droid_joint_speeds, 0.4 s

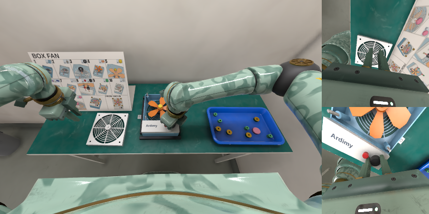R joints 86 24 -102 119 100 -96 82, 357 -58 87, 0 1 -100, 70 -72 -1, 26. L joints 53 74 -53 126 112 -110 -8, 377 340 142, -1 0 -100, 100 -1 -1, 16. Torso joints 294. Base. Camera 152 -1 564, 53 -1 -85, -2 -100 0

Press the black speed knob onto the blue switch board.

[0.00, 0.00, 0.00, 0.00, 0.00, 0.00, -0.01, 0.62, 0.00, 0.00, 0.00, 0.00, 0.00, 0.00, 0.00, 0.86, 0.000, 0.000, 0.000, 0.000]
